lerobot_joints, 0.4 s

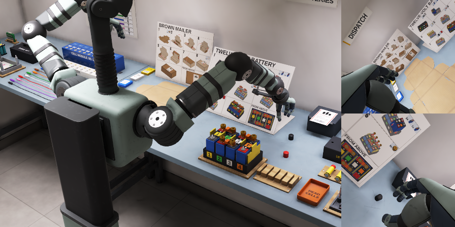R joints 126 23 10 77 13 -10 -20, 652 -330 143, 0 0 -100, 99 -12 0, 36, tips 13 15 104, 20 64 105, 5 64 105, -9 34 55. L joints 170 60 50 103 84 -19 -53, 435 360 401, 0 0 -100, -100 0 0, 81, tips 13 10 103, 18 -89 104, 3 -89 105, -11 -90 102. Torso joints 740. Base. Camera -823 -1017 1087, 66 57 -50, 63 -78 -6
{"right_j1.pos": 125.6, "right_j2.pos": 23.1, "right_j3.pos": 9.8, "right_j4.pos": 76.9, "right_j5.pos": 13.0, "right_j6.pos": -10.1, "right_j7.pos": -20.3, "right_grip.pos": 45, "right_thumb_x.pos": 12.5, "right_thumb_y.pos": 15.2, "right_thumb_z.pos": 104.1, "right_index_x.pos": 19.6, "right_index_y.pos": 64.5, "right_index_z.pos": 104.9, "right_middle_x.pos": 4.9, "right_middle_y.pos": 64.1, "right_middle_z.pos": 104.8, "right_ring_x.pos": -8.5, "right_ring_y.pos": 33.8, "right_ring_z.pos": 55.1, "left_j1.pos": 170.0, "left_j2.pos": 59.9, "left_j3.pos": 50.3, "left_j4.pos": 103.0, "left_j5.pos": 84.5, "left_j6.pos": -19.2, "left_j7.pos": -53.2, "left_grip.pos": 100, "left_thumb_x.pos": 12.6, "left_thumb_y.pos": 10.3, "left_thumb_z.pos": 103.3, "left_index_x.pos": 17.7, "left_index_y.pos": -89.0, "left_index_z.pos": 104.3, "left_middle_x.pos": 3.4, "left_middle_y.pos": -89.5, "left_middle_z.pos": 105.3, "left_ring_x.pos": -10.5, "left_ring_y.pos": -90.1, "left_ring_z.pos": 102.1, "t1.pos": 740.0, "forward.pos": 0.0, "left.pos": 0.0, "turn_left.pos": 0.0}

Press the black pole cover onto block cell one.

{"right_j1.pos": 114.0, "right_j2.pos": 20.4, "right_j3.pos": 11.6, "right_j4.pos": 62.1, "right_j5.pos": 12.4, "right_j6.pos": -12.6, "right_j7.pos": -17.3, "right_grip.pos": 34, "right_thumb_x.pos": 12.5, "right_thumb_y.pos": 14.6, "right_thumb_z.pos": 104.4, "right_index_x.pos": 19.6, "right_index_y.pos": 62.3, "right_index_z.pos": 105.4, "right_middle_x.pos": 4.9, "right_middle_y.pos": 61.6, "right_middle_z.pos": 105.1, "right_ring_x.pos": -8.8, "right_ring_y.pos": 33.8, "right_ring_z.pos": 55.4, "left_j1.pos": 170.2, "left_j2.pos": 60.0, "left_j3.pos": 50.4, "left_j4.pos": 103.1, "left_j5.pos": 84.7, "left_j6.pos": -19.3, "left_j7.pos": -53.2, "left_grip.pos": 100, "left_thumb_x.pos": 12.6, "left_thumb_y.pos": 10.3, "left_thumb_z.pos": 103.3, "left_index_x.pos": 17.7, "left_index_y.pos": -89.0, "left_index_z.pos": 104.3, "left_middle_x.pos": 3.4, "left_middle_y.pos": -89.5, "left_middle_z.pos": 105.3, "left_ring_x.pos": -10.5, "left_ring_y.pos": -90.1, "left_ring_z.pos": 102.1, "t1.pos": 740.1, "forward.pos": -0.1, "left.pos": 0.0, "turn_left.pos": 0.0}
